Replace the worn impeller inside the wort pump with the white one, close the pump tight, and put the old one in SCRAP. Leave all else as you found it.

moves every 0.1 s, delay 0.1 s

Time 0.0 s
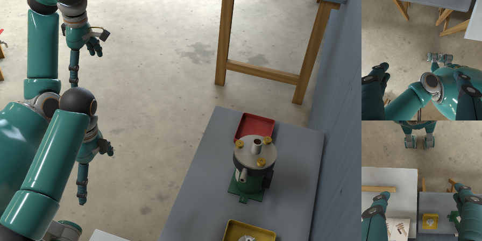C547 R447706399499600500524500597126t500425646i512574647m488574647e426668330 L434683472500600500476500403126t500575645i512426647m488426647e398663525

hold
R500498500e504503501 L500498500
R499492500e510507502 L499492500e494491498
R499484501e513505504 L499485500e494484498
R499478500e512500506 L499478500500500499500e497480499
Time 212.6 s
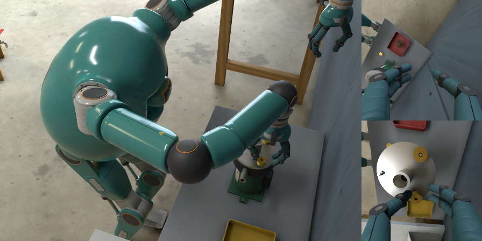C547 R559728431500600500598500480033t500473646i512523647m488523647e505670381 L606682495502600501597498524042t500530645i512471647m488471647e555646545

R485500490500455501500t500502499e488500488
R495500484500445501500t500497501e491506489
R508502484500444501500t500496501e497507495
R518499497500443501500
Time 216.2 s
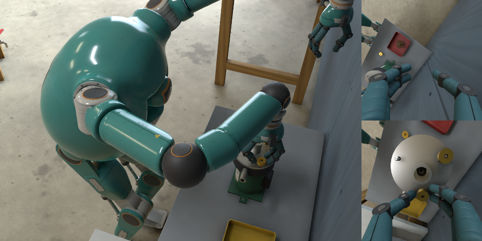C547 R555729429500600500596500529027t500479645i512523647m488523647e501670377 L606683495502600501597498524042t500530645i512471647m488471647e555646545

R521500509500442500500e516507514
R512500516499458500500e514503514
R499500513499482500500e506499507
R493500504500513500500e498496499
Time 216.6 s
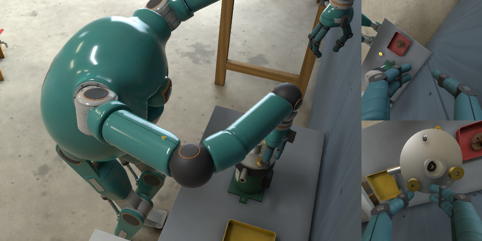C547 R562729430500600500550500587030t500476646i512523647m488523647e506673381 L606683495502600502597498524042t500530645i512471647m488471647e555646545

R492501497501541500500e493495494
R491501498501556499500
R493500502501560499500t500505499
R498501505501561499500
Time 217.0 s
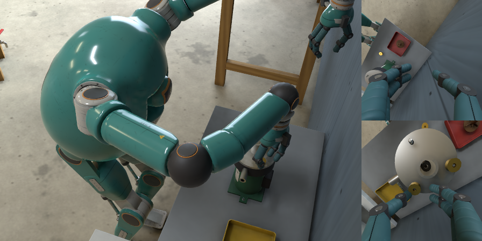C547 R560729429500600499583500556035t500471646i512523647m488523647e504672380 L606682495502600502597498524042t500530645i512471647m488471647e555646545

R505500504501560499500t500507498e503493505
R504500506501543499500t500508498
R500500509500519499500t500509498
R498500508500505500500t500508498
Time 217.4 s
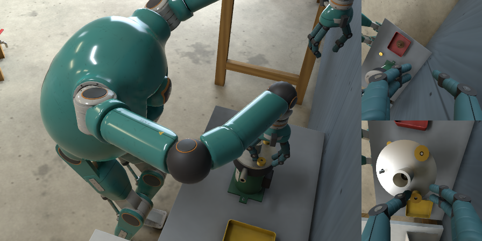C547 R559729431500600500598500481034t500472646i512523647m488523647e504670381 L606683495502600502597498524042t500530645i512471647m488471647e555646545

R498500503t500504499
Rt500498501
Rt500496501
R500500500500499500500
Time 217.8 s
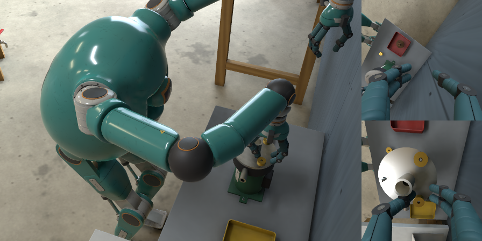C547 R559729433500600500597500477027t500479645i512523647m488523647e505669381 L606682495502600501597498524042t500530645i512471647m488471647e555646545

R494500496500483500500
R486500490500459500500
R491500485500446501500e489503488
R505500483500444501500e496504495
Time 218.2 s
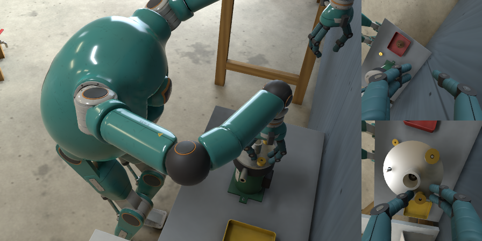C547 R556729431500600500600500506030t500476645i512523647m488523647e502670378 L606683495502600501597498524042t500530645i512471647m488471647e555646545

R516500493500443501500e507506505
R521500508499442500500e516507514
R514501515499456500500e515505514
R501500513500481500500
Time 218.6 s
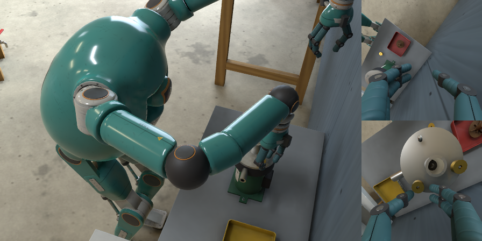C547 R561729428500600500561500579030t500476645i512523647m488523647e504673380 L606683495502600502597498524042t500530645i512471647m488471647e555646545

R493500505500510500500
R491500497500538500500
R491500498501555500500e494495495
R493500502501560499500t500504500e495493497
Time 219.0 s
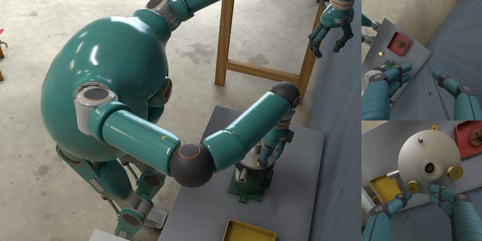C547 R561729429500600499568500574034t500472646i512523647m488523647e505673380 L606683494502600502597498524042t500530645i512471647m488471647e555646545

R498500504501561499500t500506499e498494500
R504499504501560499500t500507499e502494504
R504500506501545499500t500509498e503494505
R500500509500521499500e503497504
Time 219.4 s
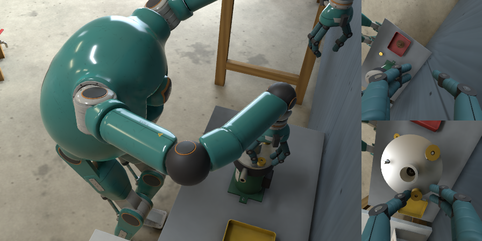C547 R559729430500600500600500496036t500470647i512523647m488523647e504670380 L605682495502600501597498524042t500530645i512471647m488471647e555646545

R493500505500491500500t500509498e498500498
R485500494500463501500t500505499e490502489
R489499486500447500500t500498501e488503487
R503501483500444501500t500496501
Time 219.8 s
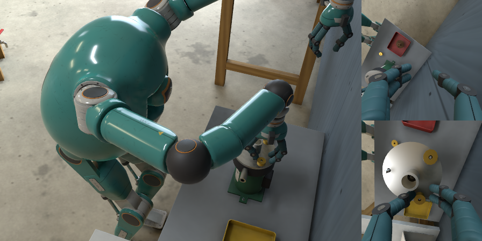C547 R556729431500600500600500504026t500480645i512523647m488523647e503669379 L606682495502600501597498524042t500530645i512471647m488471647e555646545

R515499491500444501500
R520501506499442501500
R515501515499454500500
R503500514500477500500e507499508
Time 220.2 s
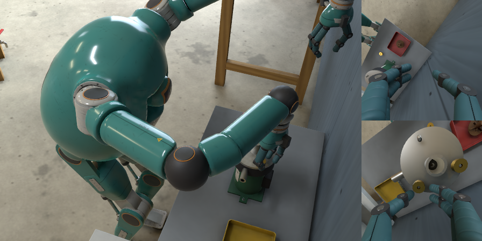C547 R561729428500600500563500578030t500476646i512523647m488523647e504673379 L606683495502600502597498524042t500530645i512471647m488471647e555646545

R494500507500507500500e499496500
R491500498500536499500e494494495
R491500497501554500500t500503499e493495494
R493499501501559499500t500505499e495493497
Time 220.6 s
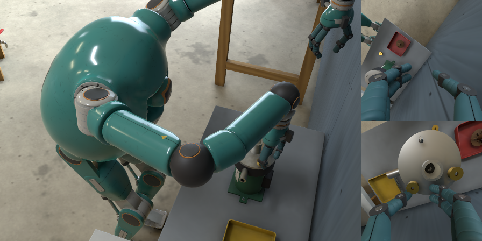C547 R561729429500600499566500575034t500472646i512523647m488523647e505673380 L606683495502600502597498524042t500530645i512471647m488471647e555646545

R497500504501560499500e498493500
R503500505501561499500t500507498
R505500506501548499500t500508498
R501499509501524499500t500509498
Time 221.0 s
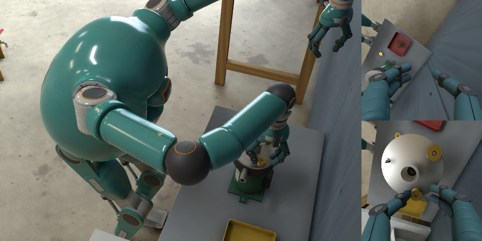C547 R559729430500600499600500497035t500471646i512523647m488523647e504670380 L605683495502600502597498524042t500530645i512471647m488471647e555646545

R493499505500494500500t500509498
R485500495500465501500
R489500486500449501500t500499501e489503488
R502500483500444500500t500496501e494504493
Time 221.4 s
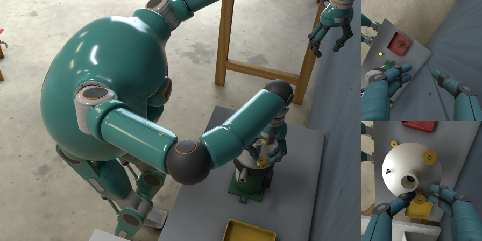C547 R556729431500600500600500502026t500480644i512523647m488523647e503671379 L606683495502600501597498524042t500530645i512471647m488471647e555646545

R514500490500443500500e504506502
R520501504499442501500e514507512
R515501514499453501500e516505515
R503499515500475500500t500499500
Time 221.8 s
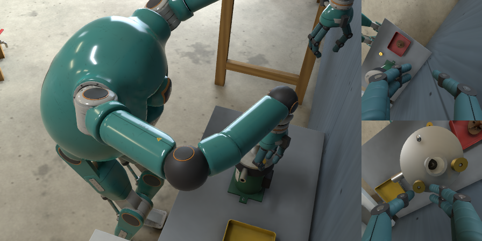C547 R560729428500600500565500576030t500476645i512523647m488523647e504673379 L606683495502600502597498524042t500530645i512471647m488471647e555646545

R494500508500504499500
R492500499500533499500
R491500497501552500500e494495495
R492500501501559500500t500505499e495493497
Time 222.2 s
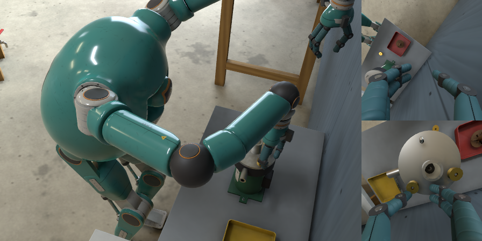C547 R561729430501600499565500576035t500471646i512523647m488523647e505673380 L606683494502600502597498524042t500530645i512471647m488471647e555646545

R497500504501561499500t500506499e498493500
R503500504501561499500t500507499e501494503
R505500505501550499500t500508499e503497504
R501500508500526499500t500509498e504497505
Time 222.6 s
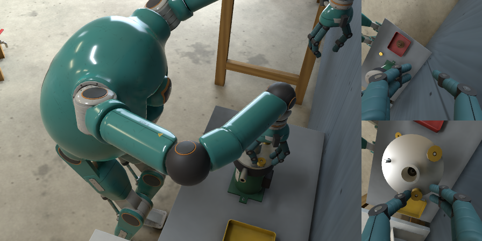C547 R559729430500600500600500499035t500471646i512523647m488523647e504670380 L605683495502600502597498524042t500530645i512471647m488471647e555646545

R494500506500497500500t500509498e499500499
R486499496500467500500e491499491
R488500487500449501500t500499500
R500501483500445501500t500496501
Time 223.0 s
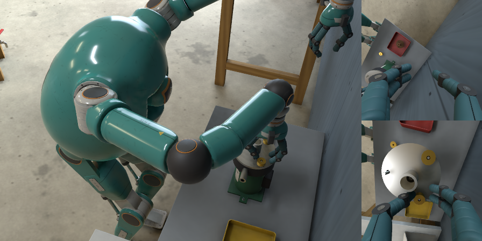C547 R557729431500600500600500500026t500480645i512523647m488523647e503670379 L606682495502600501597498524042t500530645i512471647m488471647e555646545

R513500488500443501500
R520500503499442501500e513507511
R517500515499451500500e516502516
R505500515500473500500
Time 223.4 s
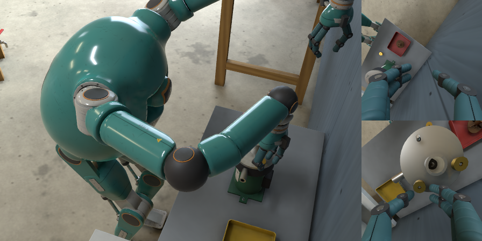C547 R560729427500600500566500575030t500476645i512523647m488523647e504673379 L606683495502600502597498524042t500530645i512471647m488471647e555646545

R495500508500500500500
R491501499500531500500
R490500497501551500500
R492500501501559499500t500504499e495495496
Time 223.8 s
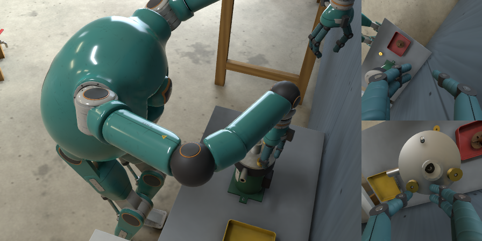C547 R561729430500600499563501578034t500472646i512523647m488523647e505673381 L606683495502600502597498524042t500530645i512471647m488471647e555646545

R496500504501561499500t500506499e497493499
R502500504501560499500e500494502
R505500504501551499500t500508498e502494504
R502500508501529499500t500509498
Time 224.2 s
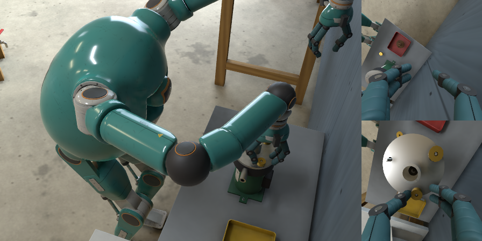C547 R559729430500600499600500502036t500470647i512523647m488523647e504671380 L605682495502600501597498524042t500530645i512471647m488471647e555646545

R496500509500503500500t500510498
R490501505500477500500t500507498
R487502499500461500500t500499500
R489501493500455500500t500496501
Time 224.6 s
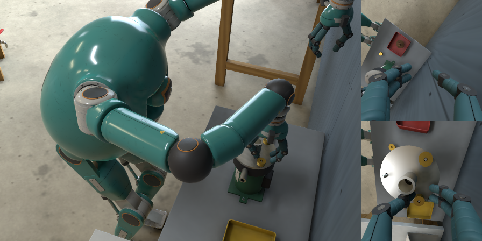C547 R557729433500600500600500493026t500480645i512523647m488523647e504670380 L606683495502600501597498524042t500530645i512471647m488471647e555646545

R495501490500454501500e494504493
R502500491499454501500e497501497
R505500494499461501500
R503501497500478501500
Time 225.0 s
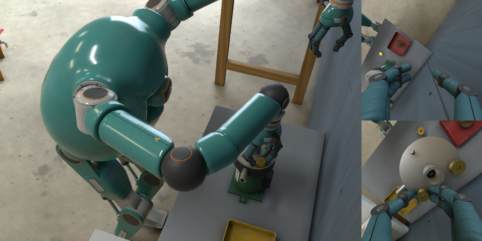C547 R555729429500600500581500558030t500476645i512523647m488523647e501672377 L606682495502600501597498524042t500530645i512471647m488471647e555646545

hold
hold
hold
Rt500505500i500495500m500494500
R500500499
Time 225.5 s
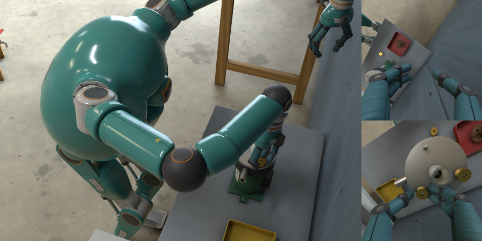C547 R556729428500600500569500573030t500476645i512523647m488523647e502673377 L606683495502600501597498524042t500530645i512471647m488471647e555646545

Rt500505500i500495500m500494500
Rt500505500i500495500m500494500
Rt500505500i500495500m500494500
Rt500499500i500499500m500497500
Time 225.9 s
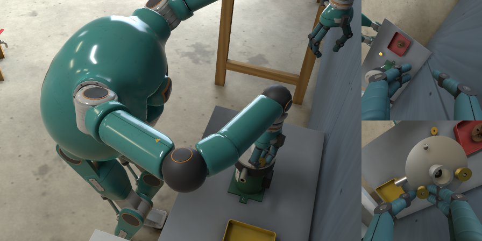C547 R556729428500600500569500573019t500481646i512518647m488517647e502673377 L606683495502600501597498524042t500530645i512471647m488471647e555646545

Rt500513495i500490496m500489496
R499500500500502500500t500526486i500480491m500480490
R499500500500510499500t500535479i500472486m500472485
R499499501500520499500
R499499501500525500500i500472486
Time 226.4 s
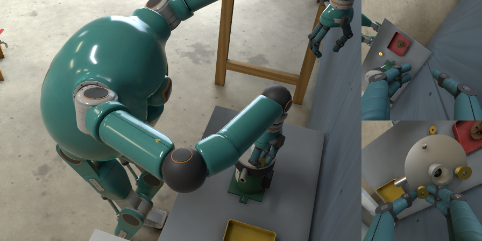C547 R556730428500600500573500568013t500484645i512516646m488513646e501673377 L606683495502600502597498524042t500530645i512471647m488471647e555646545

R499499502500525500500i500471486m500477488
R498499502500525500500
R499499502501526500500e499493501
R499499502501526500500
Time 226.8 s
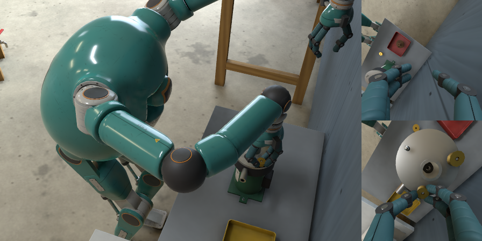C547 R556730428500600500593500537012t500485644i512516646m488511645e501672377 L606683495502600502597498524042t500530645i512471647m488471647e555646545

R499498502500525500500
R499498502500525500500
R499499502500526500500
R499499502500526499500
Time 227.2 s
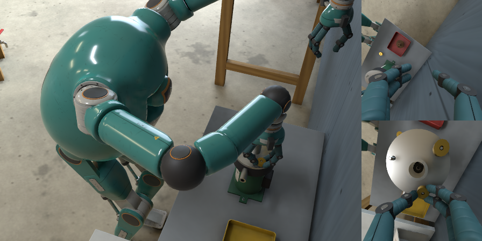C547 R555730428500600500600500501012t500485644i512516646m488511645e501670377 L606683495502600502597498524042t500530645i512471647m488471647e555646545

R500498502500525500500
R500498502500519500500
R500499502500512500500
R500499501500510500500
